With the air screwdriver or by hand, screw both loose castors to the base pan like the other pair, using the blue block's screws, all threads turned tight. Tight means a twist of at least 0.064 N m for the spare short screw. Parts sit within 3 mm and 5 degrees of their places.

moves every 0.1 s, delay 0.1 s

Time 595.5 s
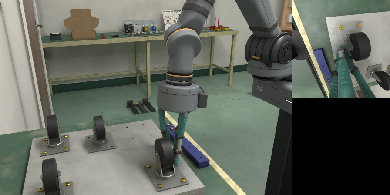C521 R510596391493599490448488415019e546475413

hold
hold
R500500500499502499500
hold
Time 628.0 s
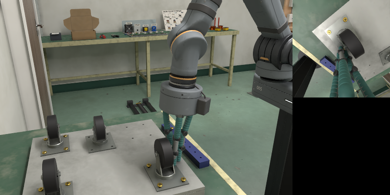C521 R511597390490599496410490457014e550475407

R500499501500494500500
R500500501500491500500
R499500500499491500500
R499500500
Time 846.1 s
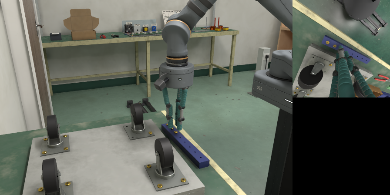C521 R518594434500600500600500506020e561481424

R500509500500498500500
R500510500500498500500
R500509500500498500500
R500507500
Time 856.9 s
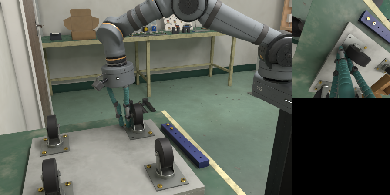C521 R477594442509600500600491504016e525502433

R497466500500500500504
R498459500
R506457500500499500500
R519459500500499501500
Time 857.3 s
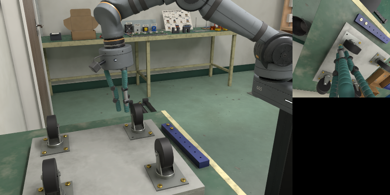C521 R476579443508600500600492504020e527496434

R534466499500500502500
R547477498500500502500
R555488498500499502500
R558496498500499502500
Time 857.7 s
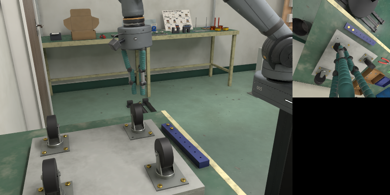C521 R492566442504600500600496505020e543482431

R553504498500499502500e551483488
R543512499501500502500
R529522499
R514532500
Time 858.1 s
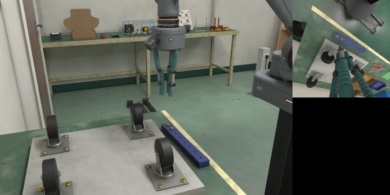C521 R513569441499600500600501506020e565473426

R504539500
R501540500
R501536500
R501531500
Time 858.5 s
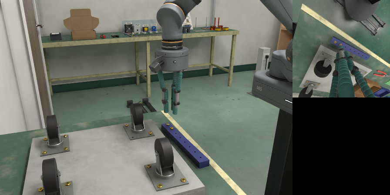C521 R515585441500600500600500506020e562477427

R500522499
R500513500
R500506500
R500502500
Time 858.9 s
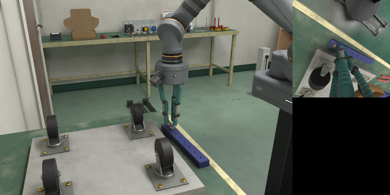C521 R515594441500600500600500506020e558482428

hold
hold
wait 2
R500504500500498500500
R500509500500497500500
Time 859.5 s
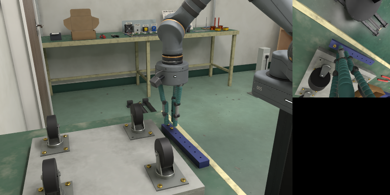C521 R515594441500600500600500506020e558482428

R500510501500497500500
R500509501
R500506500
R500504499
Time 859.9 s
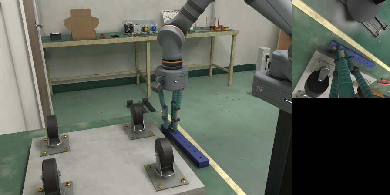C521 R515598441500600500600500509020e556484428

R500502500
hold
hold
R500500500500499500480
hold
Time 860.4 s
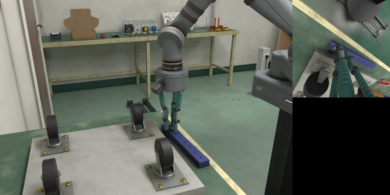C521 R515599441500600500600500509020e556485429

hold
hold
hold
hold
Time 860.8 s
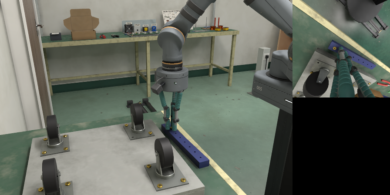C521 R515599441500600500599500510011e556485429

hold
hold
R500497500
R500493500
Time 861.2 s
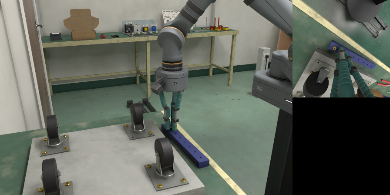C521 R515599441500600500599500510011e556485429

R500485500
R499475499500499500500
R494466497500495500500
R487461493499488500500
